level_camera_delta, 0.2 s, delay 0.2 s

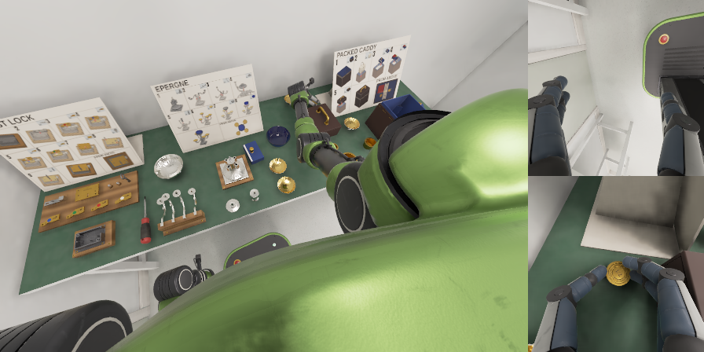R 279 707 810, 72 64 26, 47 -18 -86, 26, tips 0 -21 145, 12 17 145, -12 26 147. L -240 780 -81, -30 93 -19, 92 34 19, 126, tips 0 75 145, 12 -74 147, -12 -74 147. Base. Head -25 64. Camera 1534, 0 90 44, 100 0 0

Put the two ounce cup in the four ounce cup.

R495479498500494500485t500506498i500500500m500490498 L500500500500500500500 B500500500
